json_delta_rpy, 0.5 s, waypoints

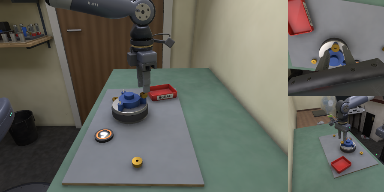R 651 -92 121, 1 0 -100, 9 -100 0, 37. Camera 496 -613 365, 25 85 -46, 95 -30 -3

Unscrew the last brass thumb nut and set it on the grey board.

{"arm": {"position": {"x": 0.4, "y": 1.8, "z": -26.1}, "rotation": {"roll": -0.1, "pitch": -0.1, "yaw": 0.3}}}
